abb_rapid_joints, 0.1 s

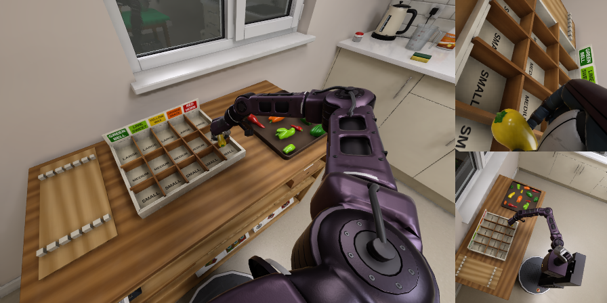R joints 87 65 -106 87 105 -37 -58, 542 -305 95, 26 -21 -94, 43 90 -8, 13, tips 13 22 104, 13 56 105, 5 38 53, -9 35 47, -18 35 43. Torso joints 685. Base. Head -34 49. Camera 115 -47 583, 54 -37 -75, -56 -83 0
MoveAbsJ [86.8,64.6,-105.8,87.4,105.3,-36.7,-58.5], vmax, fine, tool0;
g_MoveTo 12.6;
Set_thumb [12.9,21.7,104.0];
Set_index [13.3,56.1,105.0];
Set_middle [5.3,37.8,52.8];
Set_ring [-8.6,35.2,47.3];
Set_little [-18.3,34.7,43.2];
Set_torso [685.0];
Set_base [0.0,0.0,0.0];
Set_head [-34.4,48.8];

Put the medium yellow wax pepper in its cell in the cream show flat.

MoveAbsJ [84.5,55.0,-103.1,80.4,114.8,-39.1,-71.6], vmax, fine, tool0;
g_MoveTo 0.0;
Set_thumb [13.7,32.7,101.1];
Set_index [14.9,45.2,102.0];
Set_middle [5.3,37.8,52.7];
Set_ring [-8.8,34.5,47.9];
Set_little [-18.0,34.8,43.3];
Set_base [-0.1,0.1,0.0];
